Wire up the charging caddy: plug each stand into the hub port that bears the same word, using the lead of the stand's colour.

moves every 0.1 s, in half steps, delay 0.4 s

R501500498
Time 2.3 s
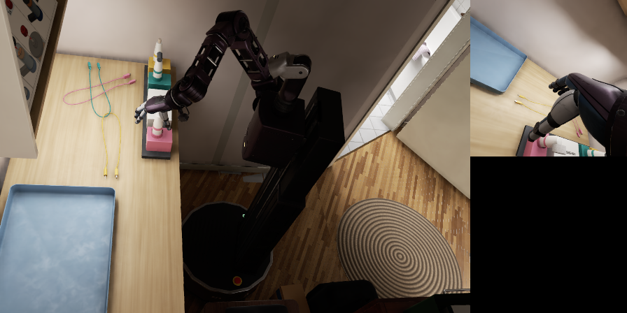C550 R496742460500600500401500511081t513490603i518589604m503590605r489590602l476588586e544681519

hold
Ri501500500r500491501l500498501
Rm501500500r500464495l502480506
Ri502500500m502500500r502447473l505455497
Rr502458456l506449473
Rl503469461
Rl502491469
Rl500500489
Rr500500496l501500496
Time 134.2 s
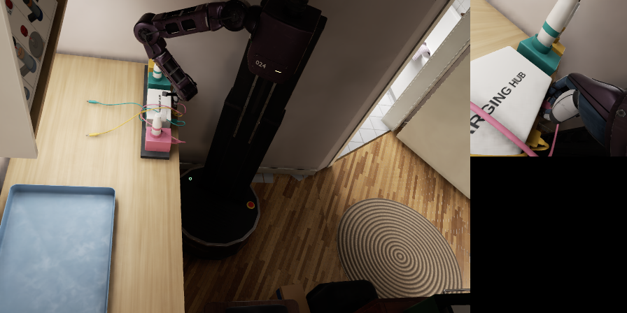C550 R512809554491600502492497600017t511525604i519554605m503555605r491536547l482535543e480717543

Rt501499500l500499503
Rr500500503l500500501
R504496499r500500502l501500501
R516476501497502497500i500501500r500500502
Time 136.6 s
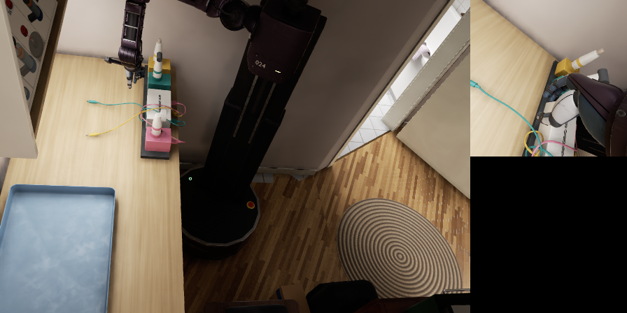C550 R462787546502598482513518598030t512518604i520561605m505561605r492534555l482533550e474681558

R420530494518492510500e501570441
R436530495516492510500e506566441
R451524494514492509500e509560448
R475514498
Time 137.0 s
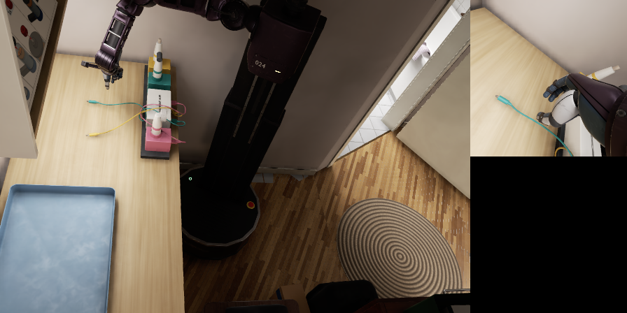C550 R442793545498600492507509599030t512518604i520561605m505561605r492534555l482533550e474694551

hold
hold
hold
hold
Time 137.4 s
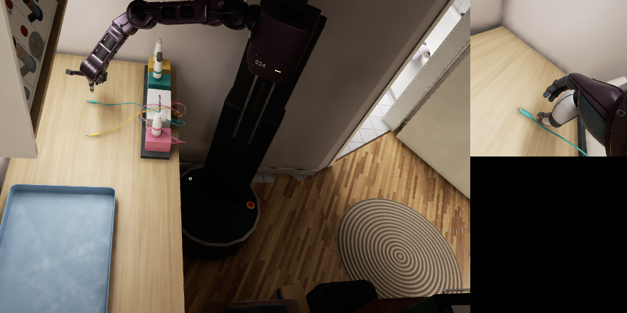C550 R431798544495600500503500600030t512518604i520561605m505561605r492534555l482533550e475705541

hold
R503504499e501508498
R503516499e501522498
R503532499e501538498
R503544499e501548496
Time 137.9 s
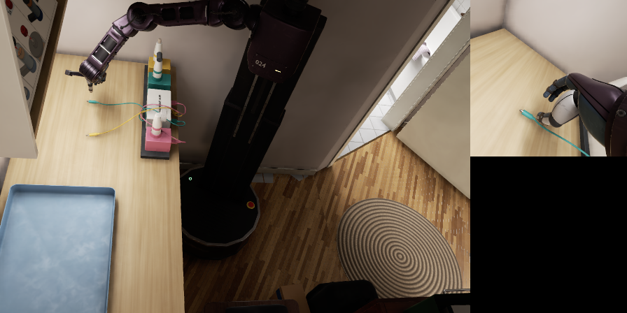C550 R431798545494600500502500600030t512518604i520561605m505561605r492534555l482533550e475705541

R503550499e502554494
R503546499e502552494
R502538501e501542498
R502522501e498528506
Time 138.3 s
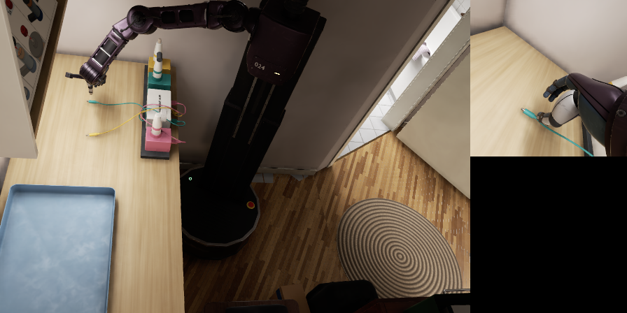C550 R431803545494600500502500600030t512518604i520561605m505561605r492534555l482533550e475712540

hold
hold
hold
hold
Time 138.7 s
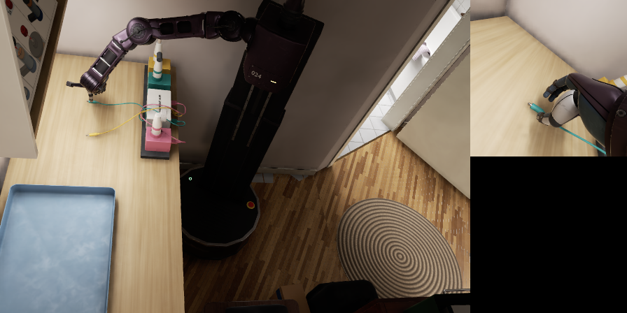C550 R431813544494600500502500600030t512518604i520561605m505561605r492534555l482533550e475720540

hold
R504512499500496500500t500504500i500495500m500495500
R506524500500492500500
R508528503500492500500t500501500i500498500m500498500
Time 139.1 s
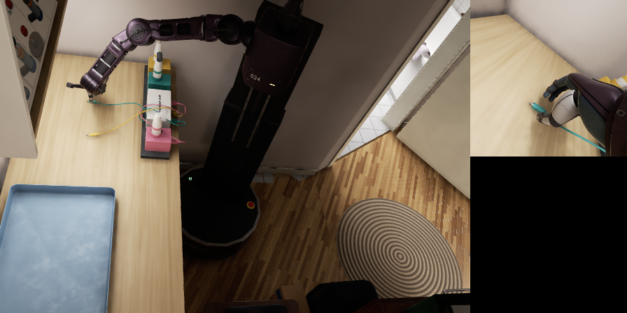C550 R431813545494600500502500600030t512518604i520561605m505561605r492534555l482533550e475720541

R506524502500492500500t500505499i500498499m500498499l500500499
R504512499t500501500i500499500m500499500l501500500
Rt501506499i499496499m500496499l500500499
Rt501512497i499493499m500493498r500500498l500500498
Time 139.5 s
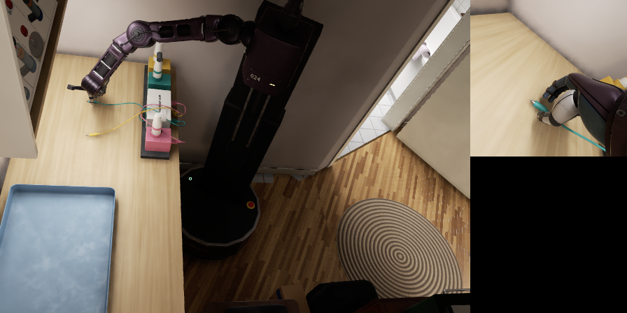C550 R431816545494600500499500600022t513522604i520556605m505557605r492534555l482533550e476723540

Rt501513496i499493498m500493497l500500498
Rt501513496i499493498m500493498r500500498l501500498
Rt501512496i499492498m500494498r500500498l501501498
Rm500494498r500500498
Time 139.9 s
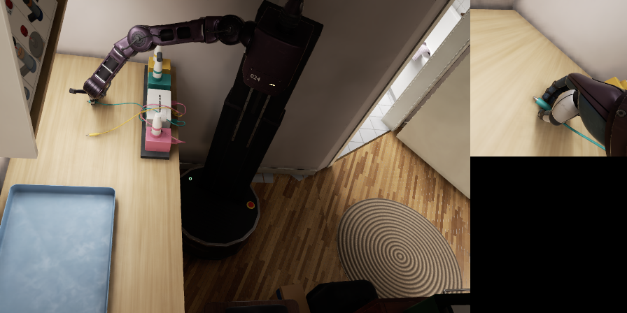C550 R431819545494600500496500600016t513526603i519554605m505554605r492534555l482533549e477725539

Rt501513495i499491497m500493497r500500498l500500498
Rt501514495m500492498r500500498l500500498
Ri499491497r500500498
Rt502515494r500500498l500500498
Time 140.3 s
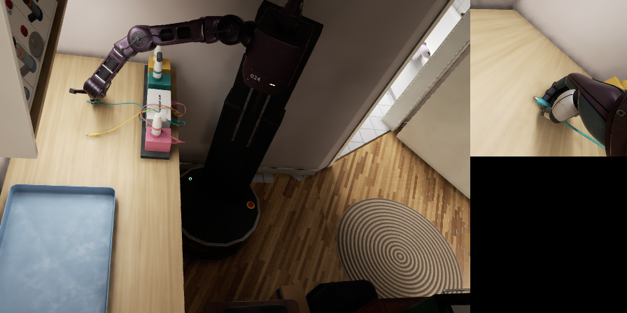C550 R431819545494600500496500600007t513531603i519551605m505551604r492534552l483534547e477725539

hold
Rt502516494i499491497m499492496r500501498l500501499
hold
hold
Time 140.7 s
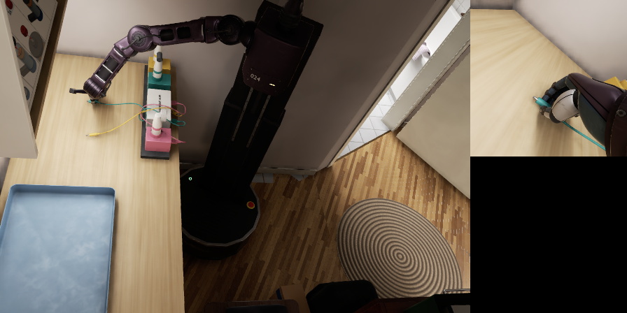C550 R431819545494600500496500600007t513531603i519550604m506550605r492534550l482534545e477725539

R502490501e501494496
R502472501e501478496
R503456499e501462498
R504446499e497452501
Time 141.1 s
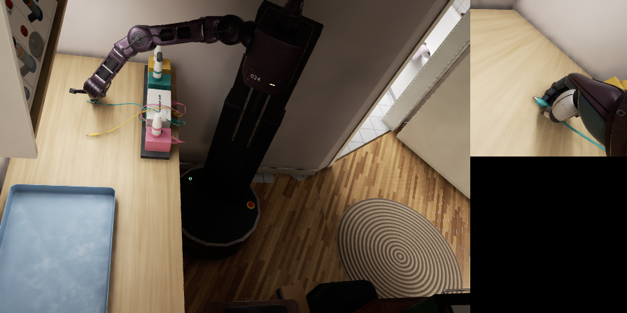C550 R431819545494600500496500600006t514531603i520550605m505550604r492535548l482535543e477725539

R504444499e497448503
R503448499e499454502
R503458499e504464495
R503474499e505480491
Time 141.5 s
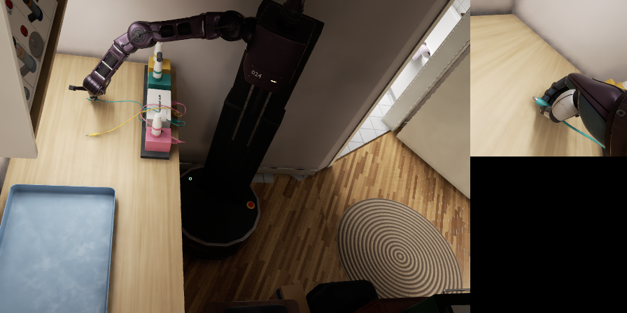C550 R431812545494600500496500600006t514531603i520550605m505550604r492535548l482535543e476716539

R503490499
hold
hold
hold
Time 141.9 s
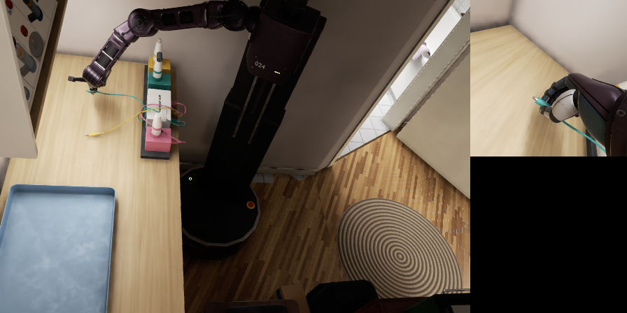C550 R431802545494600500496500600006t514531603i520550605m505550604r492535548l482535543e477708539

hold
R523480501489504494500
R546462503475510487500
R563450509465514484500
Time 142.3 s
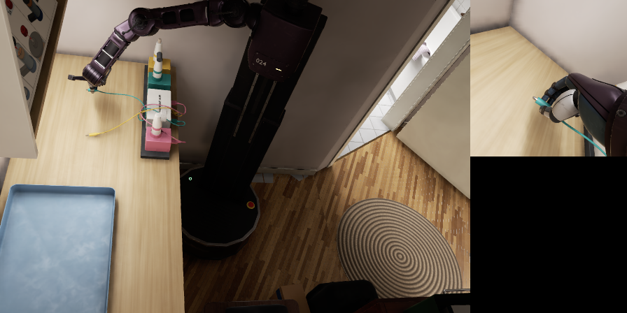C550 R431802545494600500496500600006t514531603i520550605m505550604r492535548l482535543e477708539

R571446510460516482500t501516494r500501499l500500499
R575450511456518481500
R576458512456518481500
R580468513457518485500
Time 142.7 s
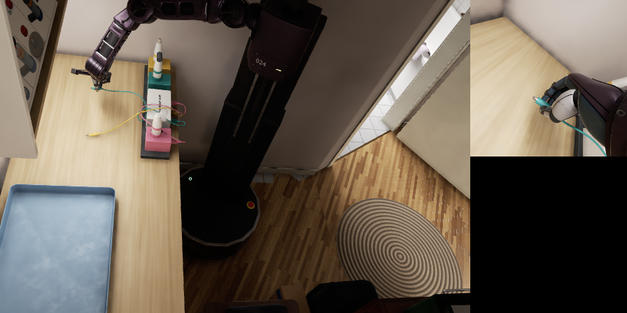C550 R439796545501599485503515599006t514531603i520550605m505550604r492535548l482535543e474695549

R587474513458522488500
R592476509467526493500
R596476497477530499500
R601476488487532502500
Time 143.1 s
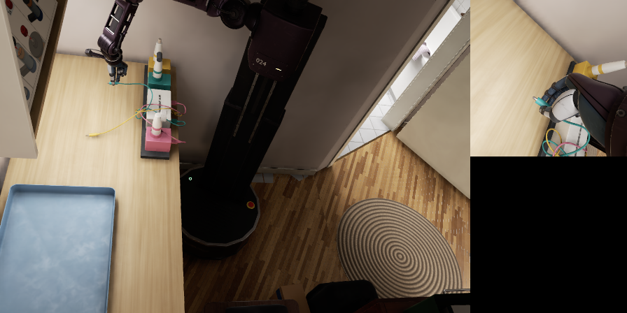C550 R458787547508586450521547586006t514531603i520550605m505550604r492536547l482535542e475677559

R601478484492530504500
R586486485496520505500
R568494492499510504500
R563500496499504504500
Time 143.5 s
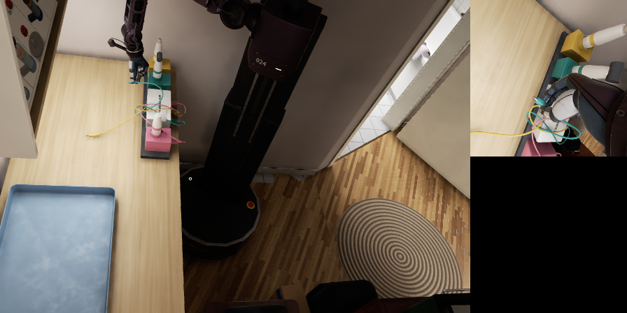C550 R475782547498578438536559572006t514531603i520550605m505550604r492536547l482535542e477668563

R565506508498498506500
R577514522501488511500
R574520530502480511500
R560520529501480509500
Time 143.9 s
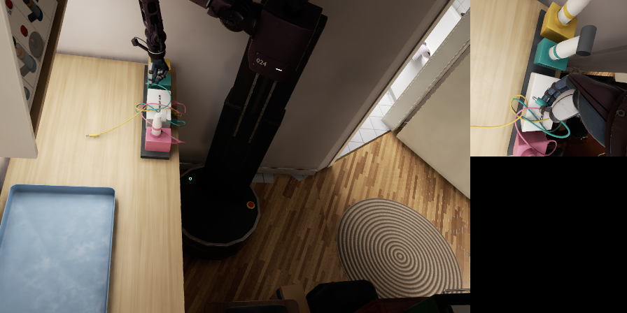C550 R490780546488576437541562567006t514531603i520550605m505550604r492536547l482535542e474667555

R540514520500486506500
R522508510501492504500
R509504503
hold
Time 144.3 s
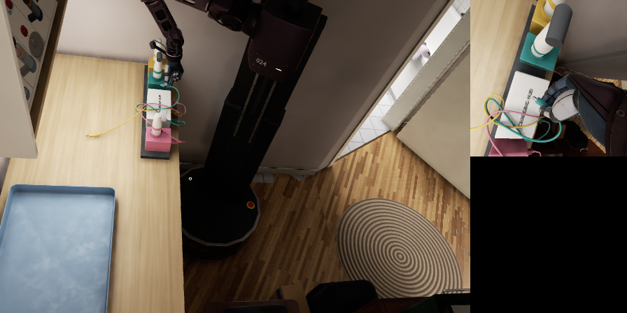C550 R505784552490576435529564571006t514531603i520550605m505550604r492536547l482535542e474677557

hold
hold
hold
hold
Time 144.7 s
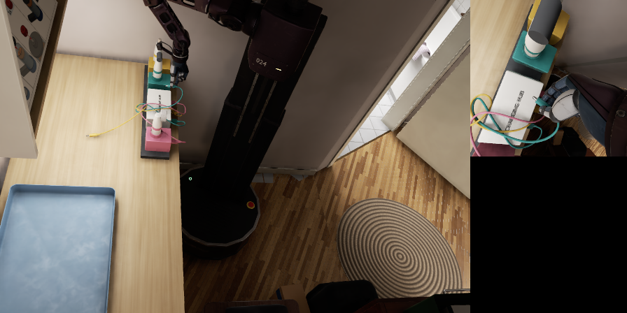C550 R507785554491576435525565572006t514531603i520550605m505550604r492536547l482535542e475680559

hold
R521510512499494504500
R539522528497488509500
R548530540496484511500
R550534545494484511500
R542538550490484511500
R534540556486484510500
R523544557485484507500
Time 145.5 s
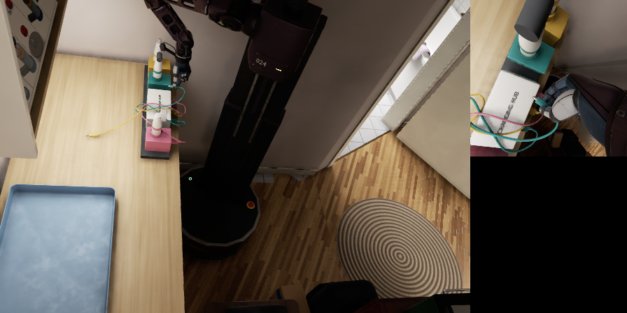C550 R512789558492574433518567572006t514531603i520550605m505550604r492536547l482535542e477689563

R514548558485486506500
R501548553487488502500
R490544541489488501500
R483534524494492500500
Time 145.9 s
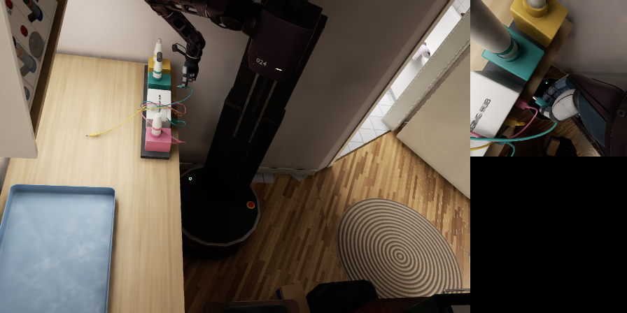C550 R521797569495567426504574567006t514531603i520550605m505550604r492536547l482535542e485701572

R480524510
R485514501
R494506498
hold
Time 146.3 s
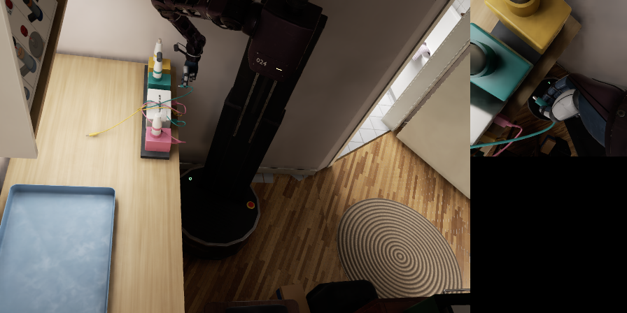C550 R520807579501559419497581559006t514531603i520550605m505550604r492536547l482535542e492709577

hold
hold
R501498498500498500500
hold
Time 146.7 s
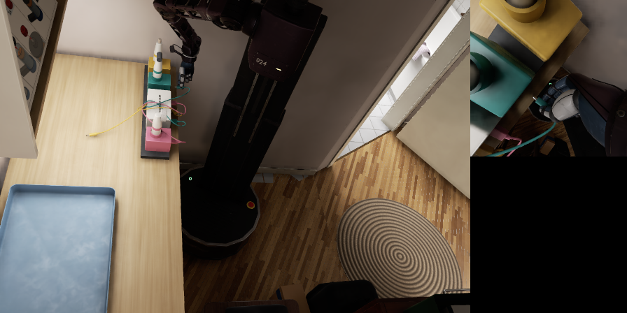C550 R518809580502559419497581559006t514531603i520550605m505549604r492536547l482535542e493710577

hold
hold
hold
hold
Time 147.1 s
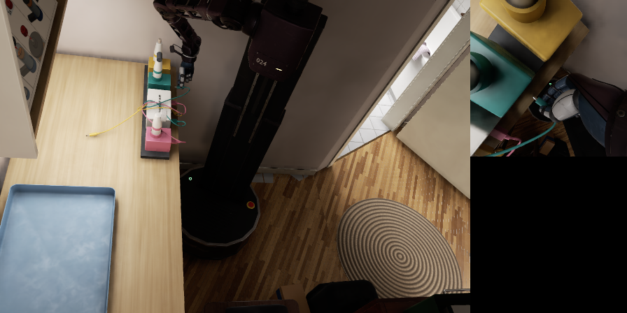C550 R517809580502559419497581559006t514531603i520550605m505549604r492536547l482535542e492709577

hold
hold
hold
hold
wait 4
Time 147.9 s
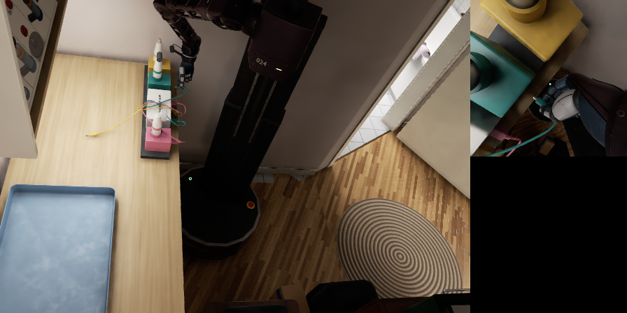C550 R517809580502559419497581559006t514531603i520550605m505549604r492536547l482535542e492709577

hold
hold
hold
hold
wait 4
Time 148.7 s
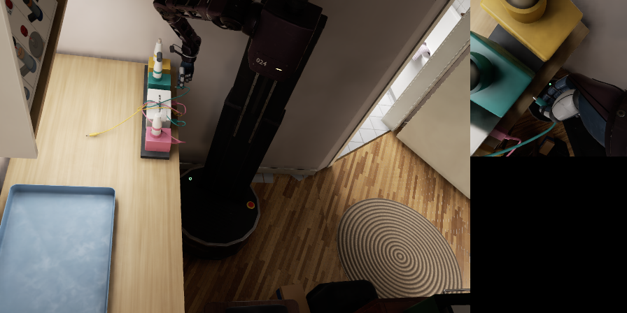C550 R517809580502559419497581559006t514531603i520550605m505549604r492536547l482535542e492709577

hold
hold
hold
hold
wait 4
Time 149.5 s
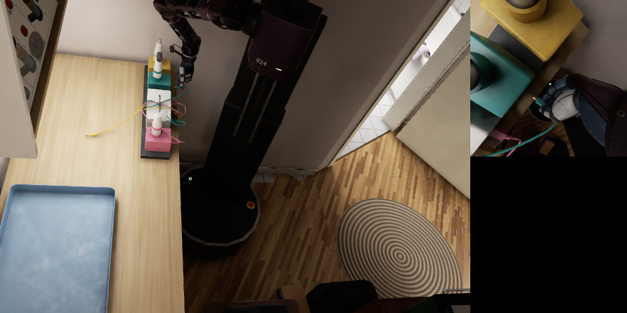C550 R517809580502559419497581559006t514531603i520550605m505549604r492536547l482535542e492709577

hold
hold
hold
hold
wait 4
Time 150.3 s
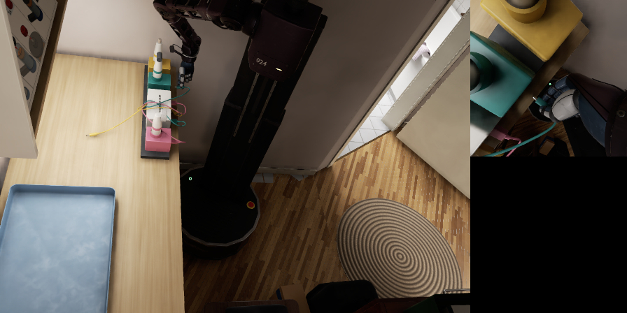C550 R517809580502559419497581559006t514531603i520550605m505549604r492536547l482535542e492709577

hold
hold
hold
hold
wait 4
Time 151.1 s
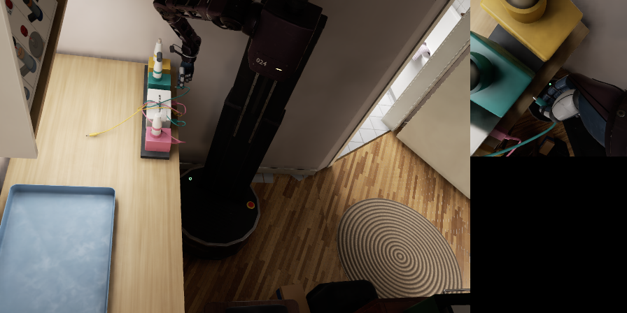C550 R517809580502559419497581559006t514531603i520550605m505549604r492536547l482535542e492709577

hold
hold
hold
hold
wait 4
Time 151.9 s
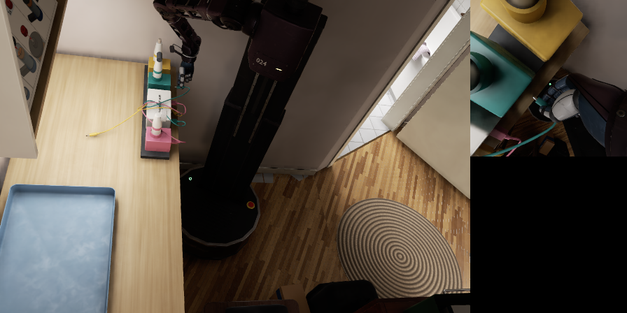C550 R517809580502559419497581559006t514531603i520550605m505549604r492536547l482535542e492709577

hold
hold
hold
hold
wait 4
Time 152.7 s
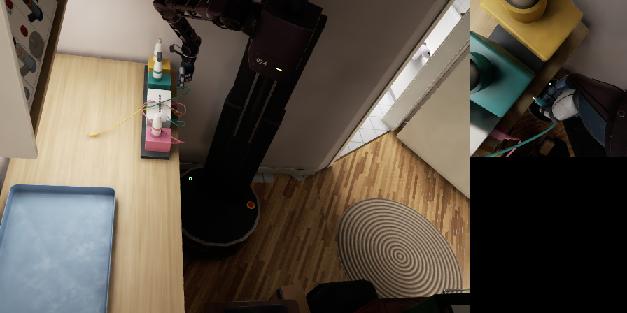C550 R517809580502559419497581559006t514531603i520550605m505549604r492536547l482535542e492709577

hold
hold
hold
hold
hold
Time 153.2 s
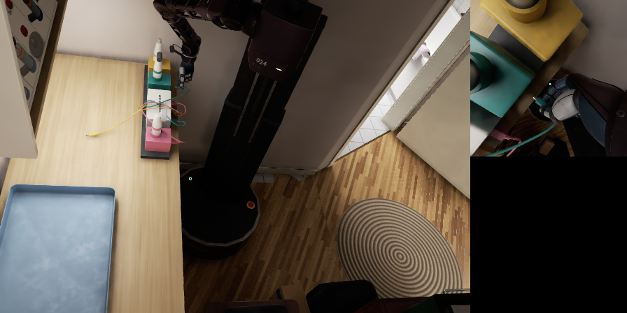C550 R517809580502559419497581559006t514531603i520550605m505549604r492536547l482535542e492709577

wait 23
Rt500517493i499491497r499501500
hold
hold
hold
hold
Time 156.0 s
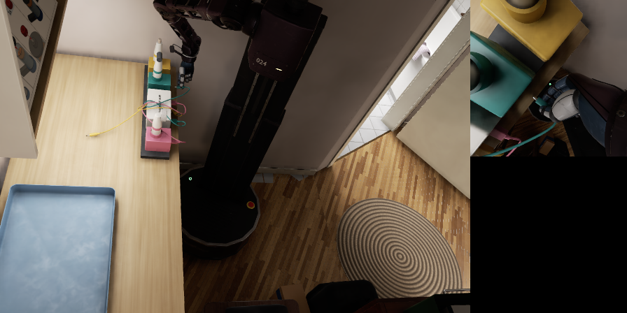C550 R517809580502559419497581559006t514531603i520550605m505549604r492536547l482535542e492709577

hold
hold
hold
R495500496
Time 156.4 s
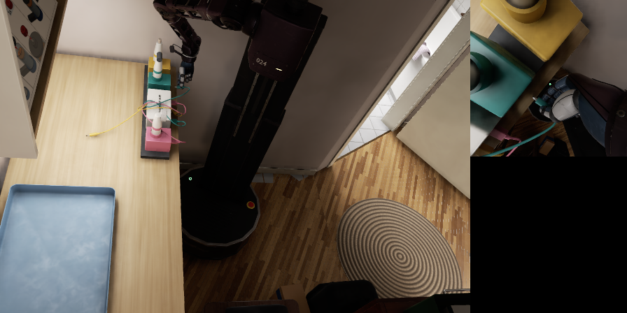C550 R517809580502559419497581559006t513531603i520550605m505550604r491536547l482535542e492709577

R489500494
R485500495500502500500
R485500495
R487500495
R489500496
R492498497
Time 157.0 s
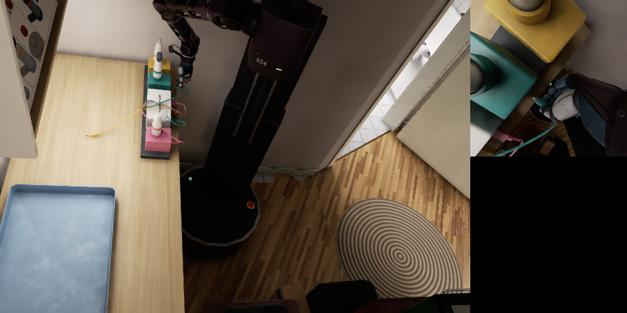C550 R515809580502559419497581559006t513531603i520550605m505550604r491536547l482535542e492709577

R497498497
R498498495t502517493
R498500495
R499498497
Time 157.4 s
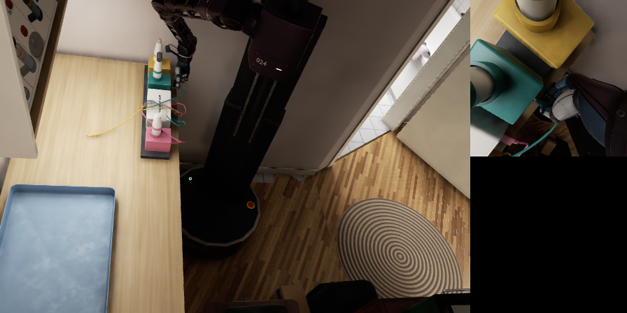C550 R513810579502559419497581559006t513531603i520550605m505550604r491536547l482535542e491708576

hold
R498498499
R497500501
hold
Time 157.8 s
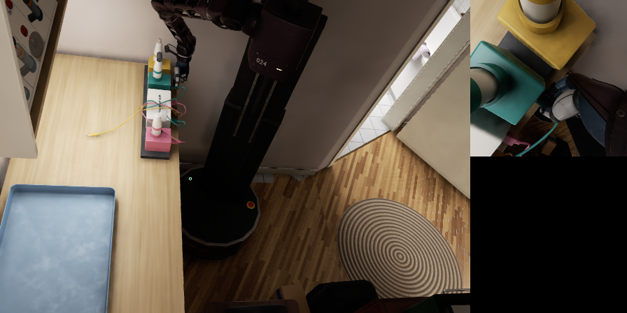C550 R512809579502559419497581559006t513531603i520550605m505550604r491536547l482535542e491708576

R497502497
hold
R498502495
R496500494
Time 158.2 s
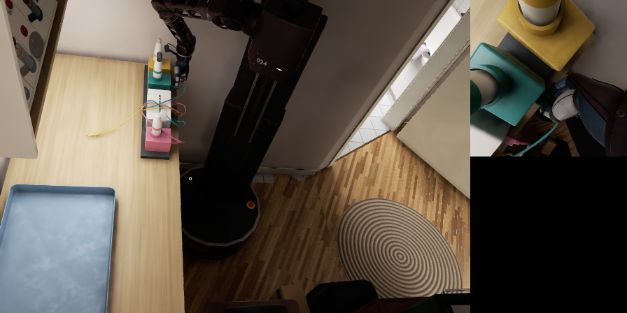C550 R512809580502559419497581559006t513531603i520550605m505550604r491536547l482535542e491708576

R493498496
Rt504517493
R491498495
R491500495
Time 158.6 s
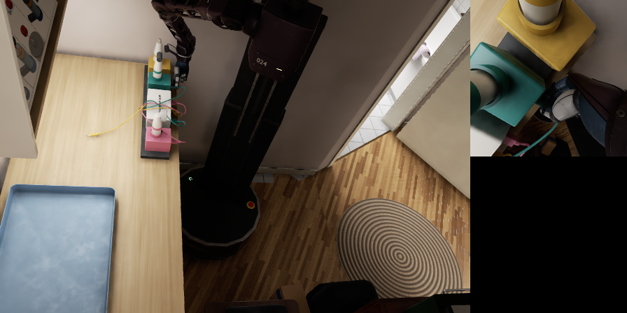C550 R512810579502559419497581559006t512531603i520549605m505550605r491536547l482535542e491708576

R491500495
hold
Rt506517493m500491496
hold
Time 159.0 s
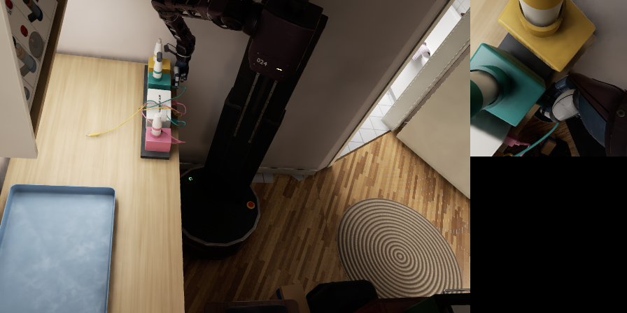C550 R512809580502559419498581559006t512531603i520549605m505550604r491536547l482535542e490708576

hold
R498500495
R504500495
R510502495
R514500496
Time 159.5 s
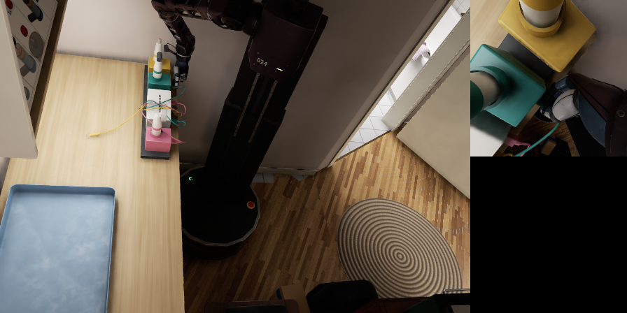C550 R512809580502559419498581559006t512531603i520549605m506550604r491536547l482535542e490708576

R515498499
R513498500
R509500499i498490497m499493497
hold
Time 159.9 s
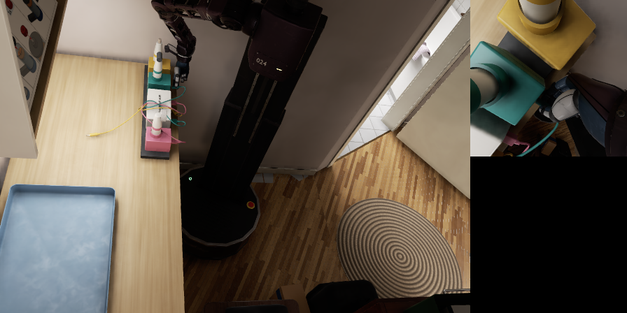C550 R513810579502559419497581559006t515531603i520550605m506549604r491536547l482535542e491708576

hold
R501498498
hold
hold
